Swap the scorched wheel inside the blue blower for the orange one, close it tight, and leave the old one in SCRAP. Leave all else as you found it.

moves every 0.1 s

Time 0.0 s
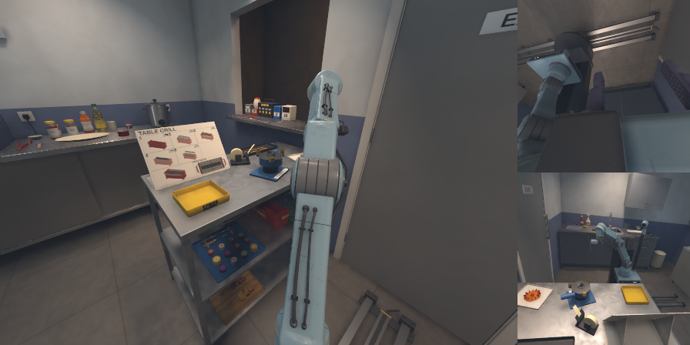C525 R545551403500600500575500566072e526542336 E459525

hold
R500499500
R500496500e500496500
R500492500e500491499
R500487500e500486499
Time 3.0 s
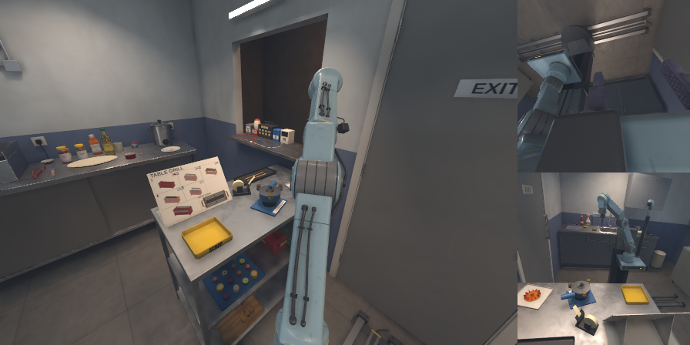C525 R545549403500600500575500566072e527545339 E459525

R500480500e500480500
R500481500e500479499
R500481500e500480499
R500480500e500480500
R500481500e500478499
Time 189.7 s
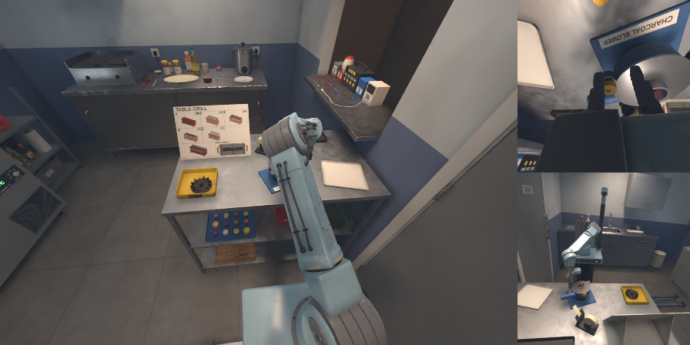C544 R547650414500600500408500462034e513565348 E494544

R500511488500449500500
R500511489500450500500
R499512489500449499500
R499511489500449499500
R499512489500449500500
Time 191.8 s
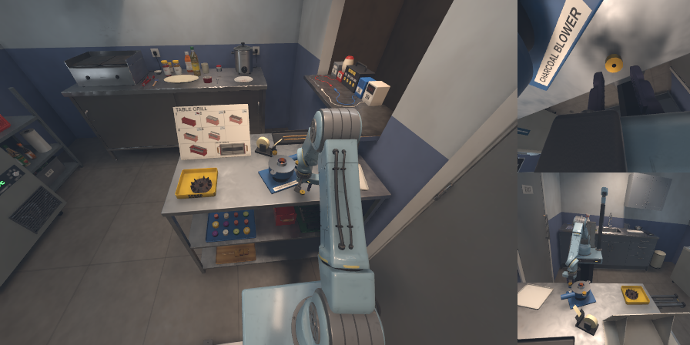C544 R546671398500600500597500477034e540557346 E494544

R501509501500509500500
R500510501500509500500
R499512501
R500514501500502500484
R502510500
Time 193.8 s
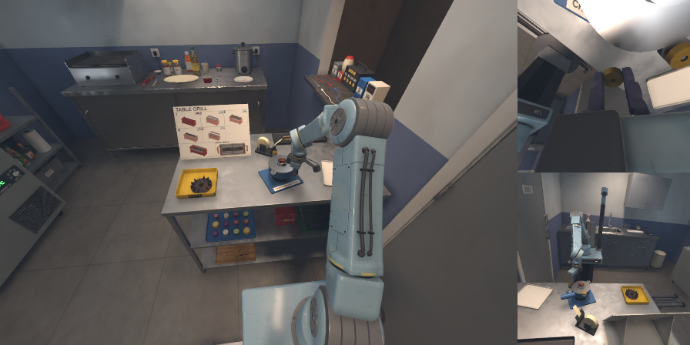C544 R536649401500600500535500594024e549548338 E494544

R487482505500447499500
R484484506500446499500
R481485506500447500500
R477489507499446500500
R475494508500447500500
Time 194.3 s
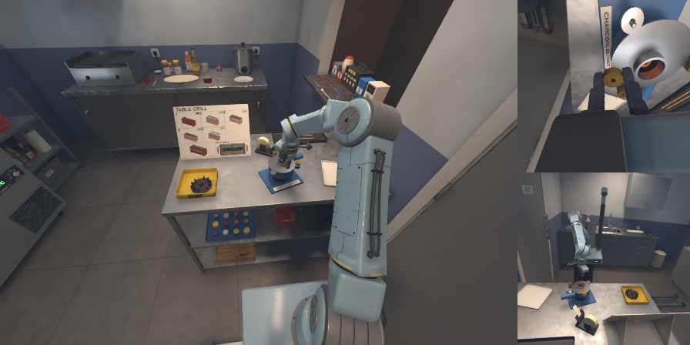C544 R526641405500600500439500579024e552549338 E494544

R474498509500448500500
R478500508500454500500
R485505505500468500500
R492509502500483500500
R497507501
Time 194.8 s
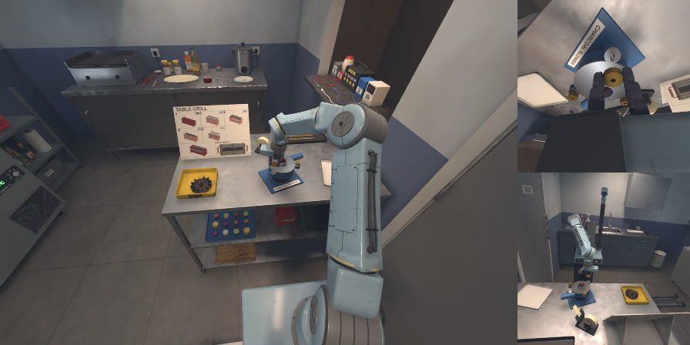C544 R516642408500600500402500519024e552555343 E494544

hold
R500500500500500500500
hold
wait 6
R500502500
R500504500
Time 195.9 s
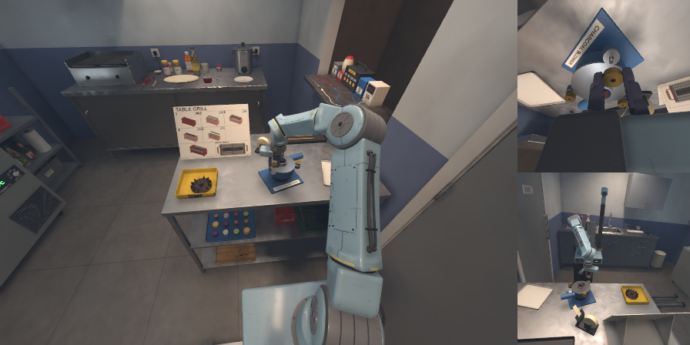C544 R516643408500600500402500518024e551555344 E494544

R500505499
R500505499
R500505500
R500506500
R500505500
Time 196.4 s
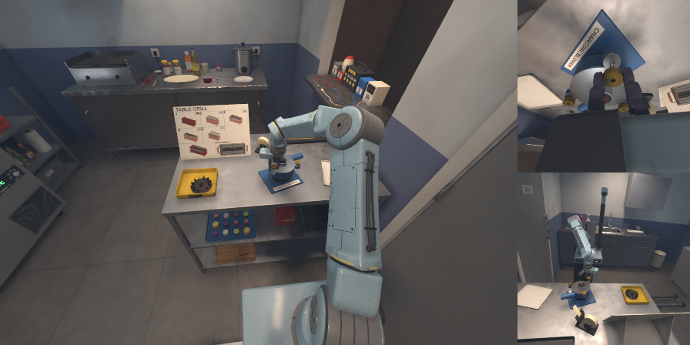C544 R516646408500600500402500518024e552556344 E494544

R500505500
R500505500
R500505500
R500505500
R500506500
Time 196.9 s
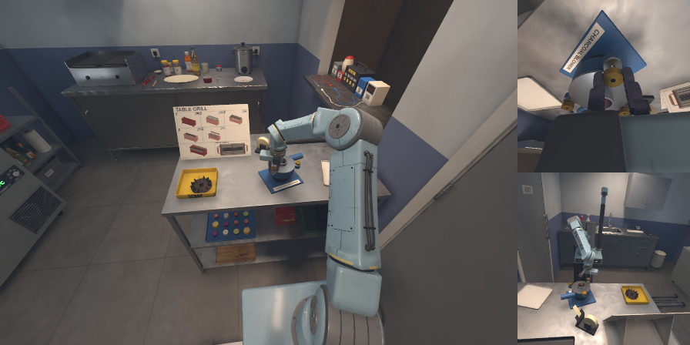C544 R516649408500600500402500518024e552558345 E494544

R500506500
R500505500
R500503500
R500501500
hold
hold
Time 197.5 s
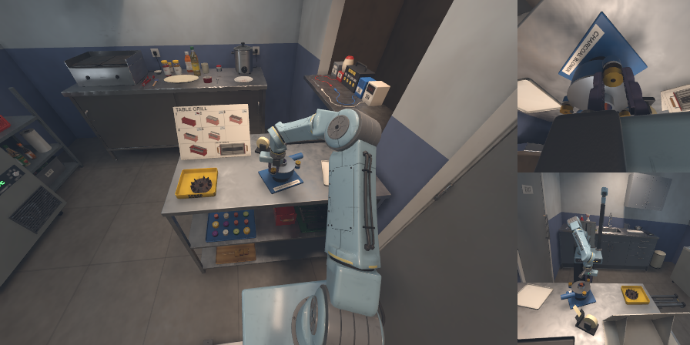C544 R516651408500600500402500518024e552559346 E494544

R500501499500514500500
R499501497500529500500
R498501496500541500500
R497501496500548500500
R496501497500552500500
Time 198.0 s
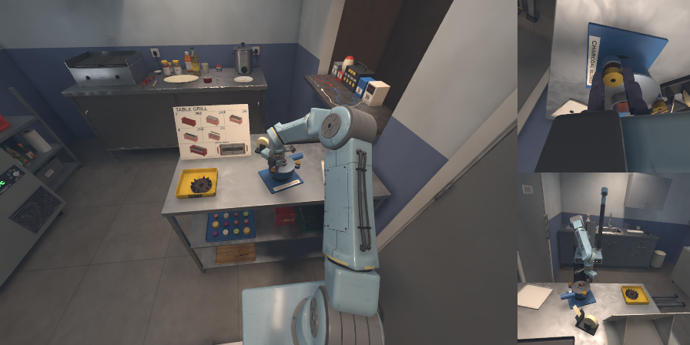C544 R515651406500600500434500575024e547556345 E494544

R496501497500553500500
R495501498500554500500
R495501499500555501500
R495501500500555501500
R495501501500556500500
